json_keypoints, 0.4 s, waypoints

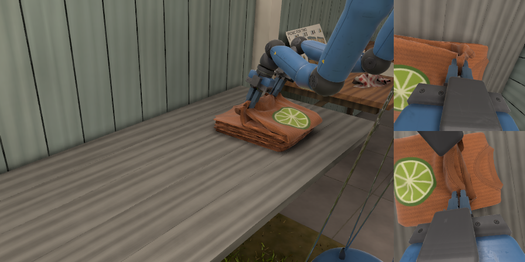R 545 -121 142, 11 57 -81, 99 2 15, 8. L 541 50 140, 24 28 -93, 97 2 25, 13. Base. Camera -235 1161 652, 62 -66 -42, -72 -69 0
{"right": {"points": [532.0, -189.8, 239.1, 531.5, -121.1, 139.7, 559.1, -120.6, 143.9]}, "left": {"points": [512.7, 16.1, 251.9, 557.1, 50.2, 144.5, 525.2, 49.5, 136.2]}, "base": [0.0, 0.0, 0.000]}

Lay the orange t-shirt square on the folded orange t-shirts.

{"right": {"points": [535.1, -190.3, 238.9, 535.4, -121.4, 139.8, 560.6, -120.8, 143.5]}, "left": {"points": [515.8, 16.8, 252.1, 557.1, 50.9, 143.8, 530.0, 50.3, 136.9]}, "base": [-0.1, -0.2, 0.000]}
